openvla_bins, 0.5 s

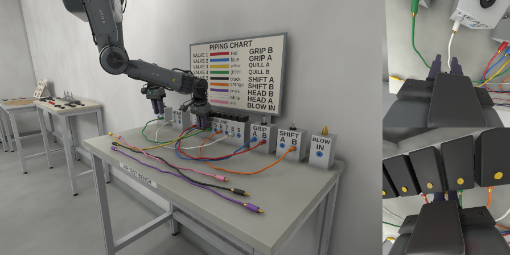R 56 -2 1091, 13 86 49, 69 27 -67, 13. L -167 -83 1186, 15 93 34, 81 9 -58, 27. Base. Camera 344, -3 -96 -26

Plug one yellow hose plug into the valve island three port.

130 126 131 130 129 126 63 128 128 128 128 128 128 72 128 128 128
